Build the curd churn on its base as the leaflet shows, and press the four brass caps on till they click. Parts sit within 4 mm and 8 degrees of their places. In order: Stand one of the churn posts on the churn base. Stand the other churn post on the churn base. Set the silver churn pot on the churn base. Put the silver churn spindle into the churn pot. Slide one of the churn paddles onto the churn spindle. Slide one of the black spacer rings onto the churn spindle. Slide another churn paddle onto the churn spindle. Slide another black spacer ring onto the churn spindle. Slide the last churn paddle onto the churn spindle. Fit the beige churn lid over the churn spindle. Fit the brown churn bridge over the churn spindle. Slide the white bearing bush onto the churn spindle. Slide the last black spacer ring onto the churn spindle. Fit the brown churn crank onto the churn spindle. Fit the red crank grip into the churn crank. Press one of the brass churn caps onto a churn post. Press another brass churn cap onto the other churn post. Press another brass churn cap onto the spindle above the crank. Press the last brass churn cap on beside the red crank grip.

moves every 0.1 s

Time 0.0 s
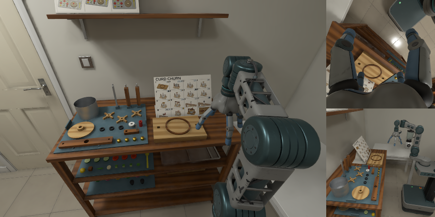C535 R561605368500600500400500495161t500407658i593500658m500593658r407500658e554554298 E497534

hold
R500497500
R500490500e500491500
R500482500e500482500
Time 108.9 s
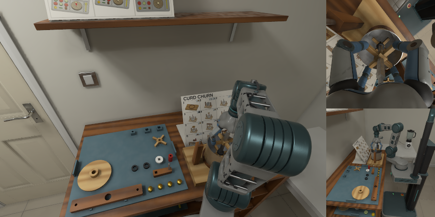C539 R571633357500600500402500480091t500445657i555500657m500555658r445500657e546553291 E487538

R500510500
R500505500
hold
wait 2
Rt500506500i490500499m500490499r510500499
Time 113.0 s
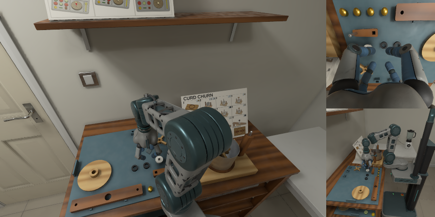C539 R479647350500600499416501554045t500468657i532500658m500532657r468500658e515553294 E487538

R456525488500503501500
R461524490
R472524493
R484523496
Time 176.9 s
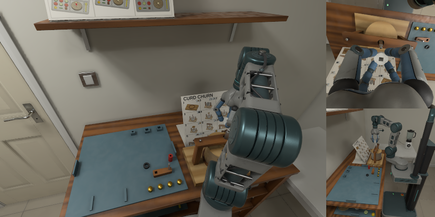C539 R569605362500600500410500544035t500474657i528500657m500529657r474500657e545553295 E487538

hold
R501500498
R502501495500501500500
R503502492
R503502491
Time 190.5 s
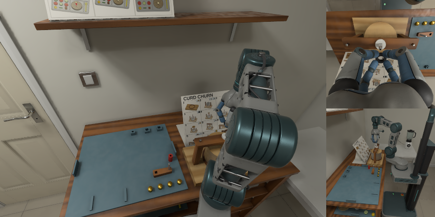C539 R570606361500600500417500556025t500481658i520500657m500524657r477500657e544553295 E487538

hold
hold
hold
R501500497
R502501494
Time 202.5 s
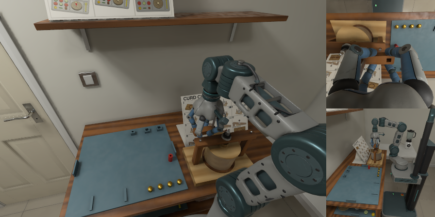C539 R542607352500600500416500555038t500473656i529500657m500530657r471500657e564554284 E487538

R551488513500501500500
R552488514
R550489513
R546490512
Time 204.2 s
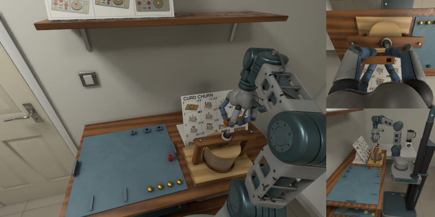C539 R575606363500600500417500555038t500473657i529500657m500530657r471500657e566552293 E487538

Rm502477490
Rm502477490
R501500498m502477490
R502501495m502477490
R502502491m502477490
R502503489m502477490
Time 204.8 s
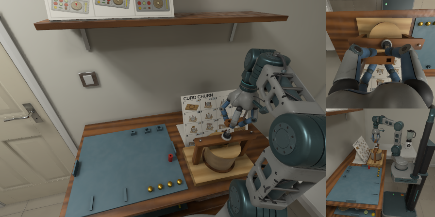C539 R575606361500600500417500555038t500473657i529500657m500530657r471500657e566552291 E487538

R502503488m502477490
R502503489m502477490
R502504493m502477490r521501489
R501505497m502477490
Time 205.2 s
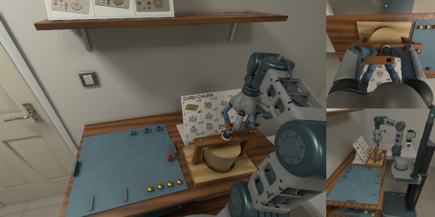C539 R576608357500600500417500555038t500473657i529500657m500530657r471500657e566552286 E487538

R500505500m502477490
R500505500m502477490
R500506500t500512495m502477490
R500507500m502477490
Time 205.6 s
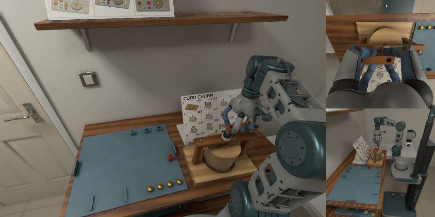C539 R576610357500600500417500555038t500473657i529500657m500530657r471500656e566552286 E487538

R500509500m502478490
R500511500m502478490
R500513500m502479491
R500514500t500514494m500478491r519500492
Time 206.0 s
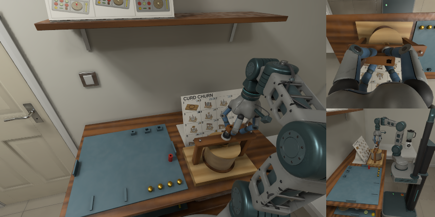C538 R576612357499600501417499555037t500473657i529500657m500529656r472500655e567552286 E487538

R500512501
hold
hold
hold
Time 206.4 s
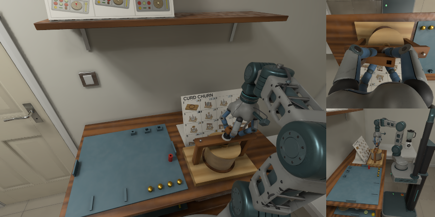C539 R576615357500600500417500555037t500473656i529500657m500530657r472500656e567552286 E487538

hold
R500493499
R500485500
R500483501
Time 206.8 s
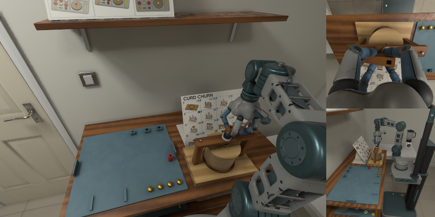C539 R576612357500600500417500555037t500473656i529500657m500530657r472500656e566552286 E487538

R499485503
R498488508
R497491514
R497495515
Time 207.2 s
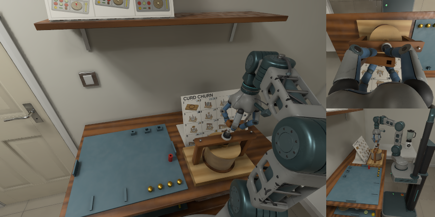C539 R576606360500600500417500555037t500473656i529500657m500530657r472500656e566552290 E487538

R497497511
R498498505
hold
hold
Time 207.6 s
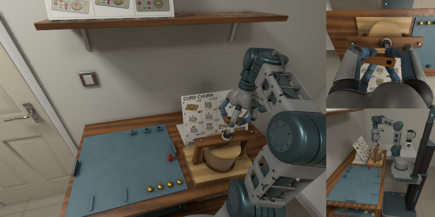C539 R575606363500600500417500555037t500473656i529500657m500530657r472500656e566552293 E487538

R501501497500498500500
R502503494500496500500
R502505491500495500500
R501506490500494500500
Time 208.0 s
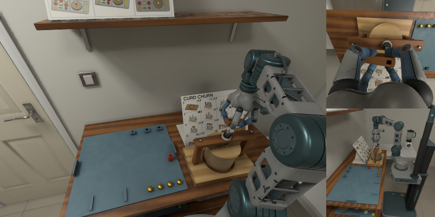C539 R575607361500600500414500551037t500473656i529500657m500530657r472500656e566552290 E487538

R501507491500494500500
R501507492500494500500
R501507495
R501506498
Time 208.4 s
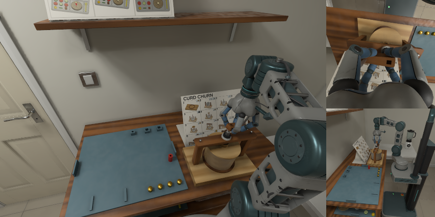C539 R576610358500600500411500545037t500473656i529500657m500530657r472500656e566552287 E487538

R500505500
R500505500
R500506500
R500507500
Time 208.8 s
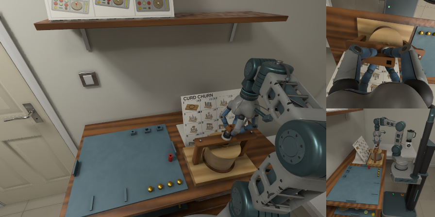C539 R576612358500600500411500545037t500473656i529500657m500529657r472500656e567552287 E487538

R500510500
R500512501
R500515501
R500515501
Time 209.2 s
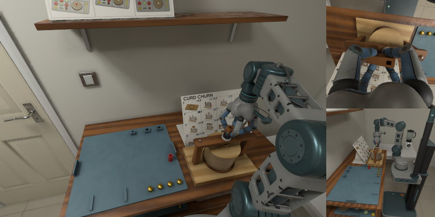C539 R576615358499600500411500545038t500473656i529500656m500530657r472500656e567552287 E487538

R500505500
hold
R500503500
hold
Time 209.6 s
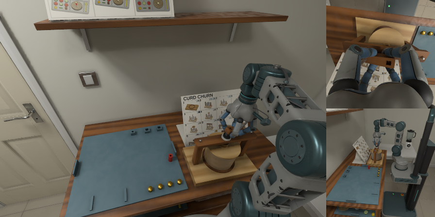C539 R576616358500600500411500545038t500473656i528500656m500530657r472500656e567552287 E487538

R499502499
R499496500500501499500
R499489500500503499500
R499484501500505500500
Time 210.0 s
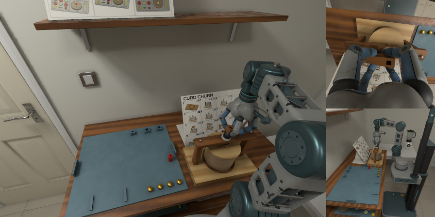C539 R576613358500600500412500547038t500473656i529500656m500530657r472500656e566552286 E487538

R499482503500506500500
R499485508500505500500
R498488512500505500500
R498491512500504500500
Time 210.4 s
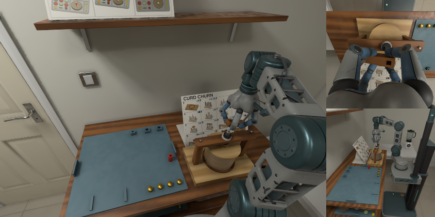C539 R575607361500600500416500554038t500473656i529500656m500530657r472500656e566552290 E487538

R498493510500503500500
hold
R500499501
hold
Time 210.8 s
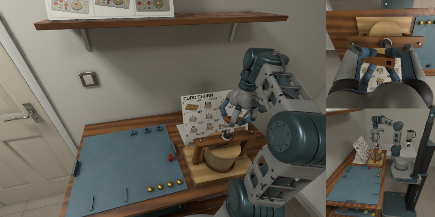C539 R575606363500600500417500556038t500473656i529500656m500530657r472500656e565552293 E487538

hold
R500500499500498500500
R500501497500495500500
R501502495500493500500
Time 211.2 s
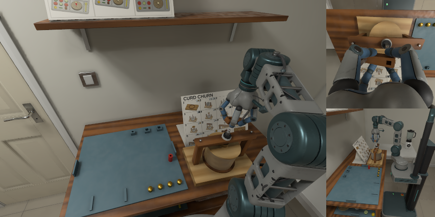C539 R575606362500600500414500552038t500473656i529500656m500530657r472500656e565552292 E487538

R501503494500492500500
R501503494500490500500
R501504494500490500500
R501504494500491500500
